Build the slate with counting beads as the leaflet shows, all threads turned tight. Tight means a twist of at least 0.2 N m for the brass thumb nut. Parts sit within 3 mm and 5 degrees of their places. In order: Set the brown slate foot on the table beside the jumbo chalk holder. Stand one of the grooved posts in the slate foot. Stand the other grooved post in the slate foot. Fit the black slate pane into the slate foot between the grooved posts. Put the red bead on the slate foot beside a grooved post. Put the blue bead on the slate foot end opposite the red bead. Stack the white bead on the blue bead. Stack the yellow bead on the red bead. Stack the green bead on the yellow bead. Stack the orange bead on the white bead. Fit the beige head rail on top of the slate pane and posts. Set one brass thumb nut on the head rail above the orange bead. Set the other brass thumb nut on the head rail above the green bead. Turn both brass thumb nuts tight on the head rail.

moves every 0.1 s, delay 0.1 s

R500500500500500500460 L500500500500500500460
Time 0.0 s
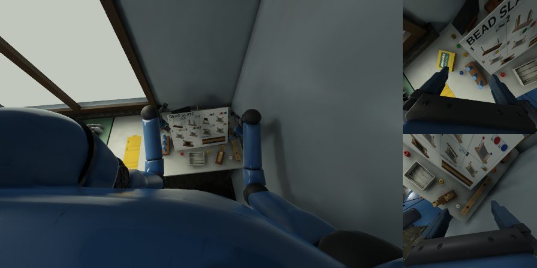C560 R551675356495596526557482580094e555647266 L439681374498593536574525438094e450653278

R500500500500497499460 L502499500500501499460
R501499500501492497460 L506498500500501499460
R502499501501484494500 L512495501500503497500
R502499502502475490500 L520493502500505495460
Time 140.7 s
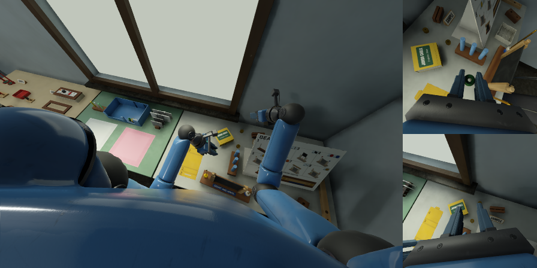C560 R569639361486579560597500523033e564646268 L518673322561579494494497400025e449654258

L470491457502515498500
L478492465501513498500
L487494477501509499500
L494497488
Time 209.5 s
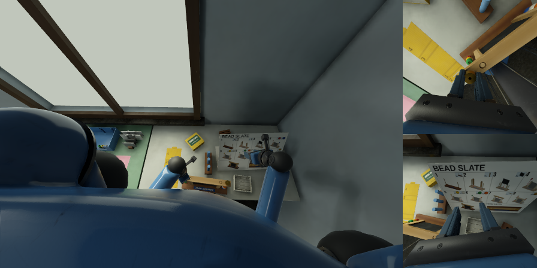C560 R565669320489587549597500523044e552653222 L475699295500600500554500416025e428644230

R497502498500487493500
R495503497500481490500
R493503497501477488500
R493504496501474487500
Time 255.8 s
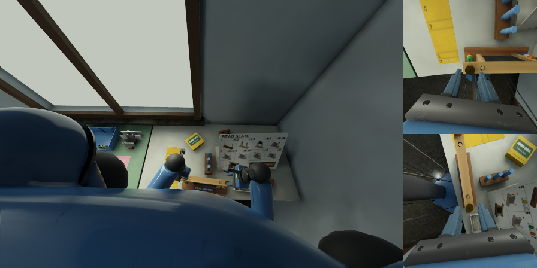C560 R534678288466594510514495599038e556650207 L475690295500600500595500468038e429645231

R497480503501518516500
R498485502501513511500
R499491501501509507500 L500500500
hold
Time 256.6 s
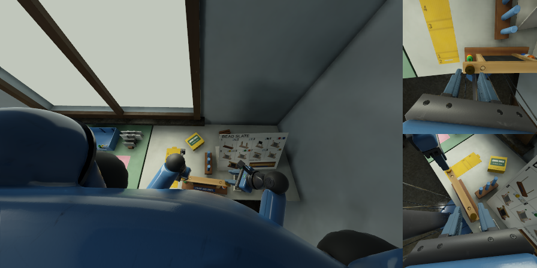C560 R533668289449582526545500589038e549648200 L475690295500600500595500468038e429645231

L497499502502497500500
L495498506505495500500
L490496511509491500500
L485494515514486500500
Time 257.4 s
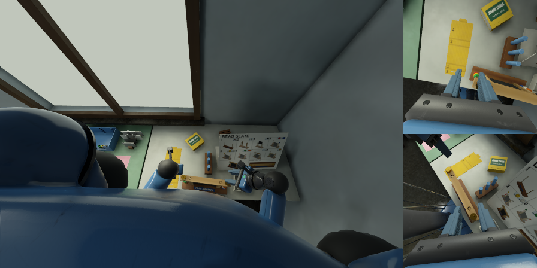C560 R533668289449582526545500589038e549648200 L464686306495595531600505501038e425639222

L478489520519482500500
L482491517516485500500
L487493512512489500500
L492495507508494500500
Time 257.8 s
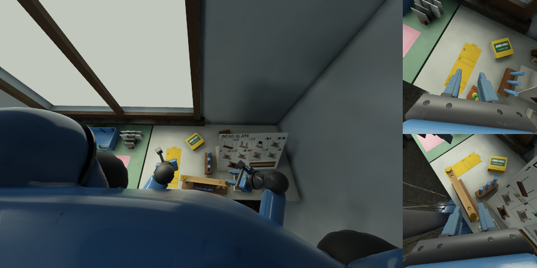C560 R533668289449582526545500589038e549648200 L455682314485585551596501527038e423634216

L496498503503497501500
hold
L500500500500500500500
hold
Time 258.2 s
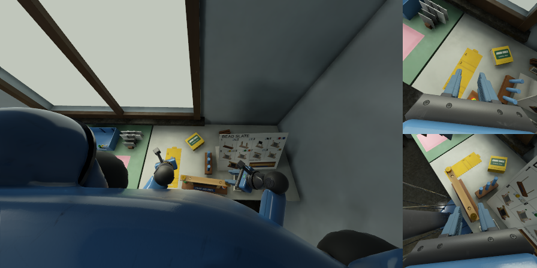C560 R533668289449582526545500589038e549648200 L454681315482582554595500531038e421634216

L500500500
hold
hold
hold
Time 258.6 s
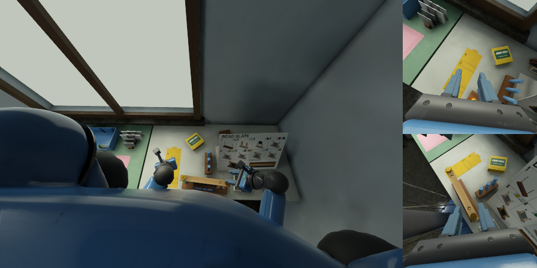C560 R533668289449582526545500589038e549648200 L454681315482582554595500531038e421634215

hold
hold
hold
hold
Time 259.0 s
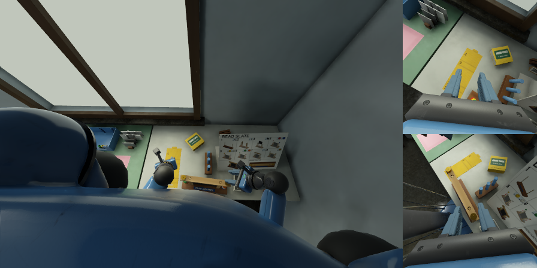C560 R533668289449582526545500589038e549648200 L454681315482582554595500531038e421634215

done
